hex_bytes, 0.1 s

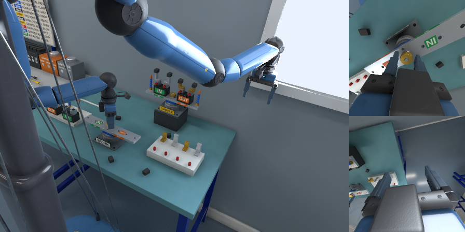R 408 460 910, 0 100 0, 89 0 -47, 94. L -242 678 929, 0 100 0, -35 0 94, 44. Base. Camera 779, 5 55 84, 100 -10 0

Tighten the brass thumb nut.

8008008008008008000007FF800808800800800F62800800800
